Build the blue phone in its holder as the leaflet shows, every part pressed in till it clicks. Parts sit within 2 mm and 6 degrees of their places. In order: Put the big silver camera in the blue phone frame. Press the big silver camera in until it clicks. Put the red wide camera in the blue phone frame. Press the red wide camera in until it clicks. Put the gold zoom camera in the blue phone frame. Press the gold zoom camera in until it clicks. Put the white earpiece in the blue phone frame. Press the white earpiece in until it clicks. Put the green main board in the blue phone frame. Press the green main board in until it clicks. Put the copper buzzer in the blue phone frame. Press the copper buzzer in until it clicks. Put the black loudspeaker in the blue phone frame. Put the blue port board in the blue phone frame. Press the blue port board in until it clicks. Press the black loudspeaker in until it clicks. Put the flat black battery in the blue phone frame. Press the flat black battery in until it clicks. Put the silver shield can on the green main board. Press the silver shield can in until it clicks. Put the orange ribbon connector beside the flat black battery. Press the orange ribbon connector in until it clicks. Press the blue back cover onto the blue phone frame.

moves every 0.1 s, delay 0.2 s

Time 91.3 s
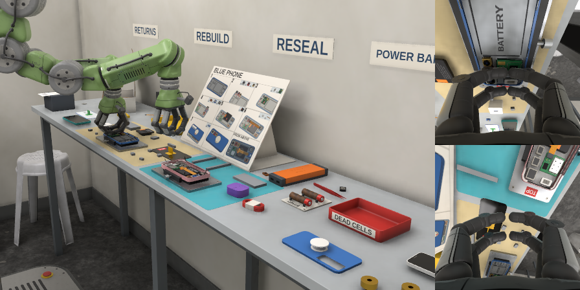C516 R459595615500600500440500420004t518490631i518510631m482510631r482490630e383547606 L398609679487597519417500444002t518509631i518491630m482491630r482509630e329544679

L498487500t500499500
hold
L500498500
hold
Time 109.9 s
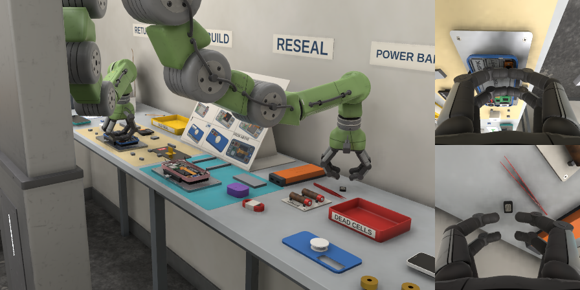C516 R582609557504599514403500526023t518481631i518520631m482519631r482481630e516546505 L409610658487597521417501444000t518506627i518495627m482494630r482505630e412556569

L500506497t500501502i500500502m500500499r500500499
L500500497t500504503i500496503m500497500r500504500
L500492497i500495503m500497500r500504500
L499484497
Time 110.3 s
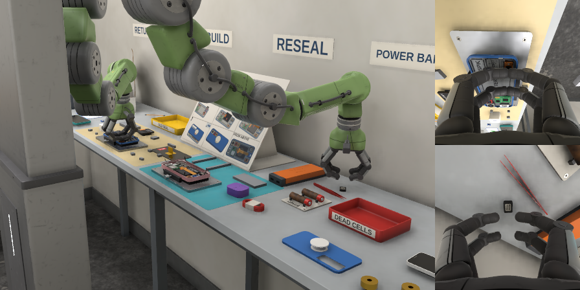C516 R582609558504599514403500526023t518481631i518520631m482519631r482481630e516546505 L409610658487597520417500444000t518506628i518494628m482493631r482506630e412556569

L499479498501500500500
L499482498m500499500
L499487499
L500493500
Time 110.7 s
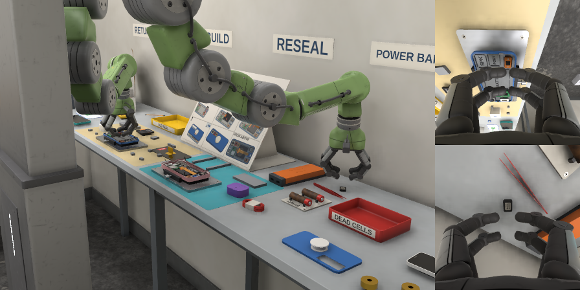C516 R582609558504599514403500526023t518481631i518520631m482519631r482481630e516546505 L409604657486597520417500444004t518510630i518490630m482491631r482509631e412554569

hold
hold
hold
R499508499
